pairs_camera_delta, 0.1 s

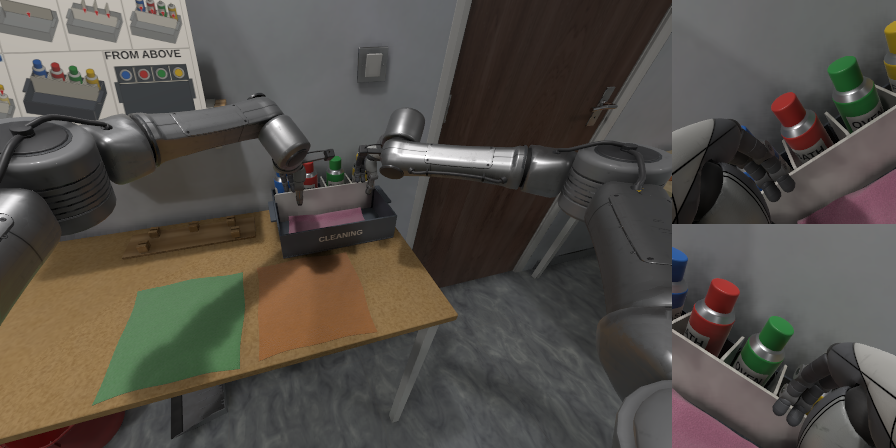R 81 -117 785, -9 74 67, -27 -66 70, 44, tips 14 21 134, 25 81 135, 7 81 136, -12 82 132. L -103 -84 745, 4 72 70, 28 66 -70, 45, tips 14 -20 134, 25 -81 135, 7 -82 136, -11 -82 132. Base. Head -15 38. Camera 544, 0 -78 -62

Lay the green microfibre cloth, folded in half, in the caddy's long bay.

R: position x=-1 y=+3 z=-2 grip=+1 thumb thumb_x=+0 thumb_y=-1 thumb_z=+0 index index_x=+0 index_y=+1 index_z=+0 middle middle_x=-1 middle_y=+1 middle_z=+0 ring ring_x=+1 ring_y=+0 ring_z=+0 | L: position x=-1 y=+2 z=-2 grip=+1 thumb thumb_x=+0 thumb_y=+1 thumb_z=+0 index index_x=+0 index_y=-1 index_z=+0 middle middle_x=+0 middle_y=+0 middle_z=-1 ring ring_x=+0 ring_y=-1 ring_z=+0 | base forward=+0 left=+0 turn_left=+0.0
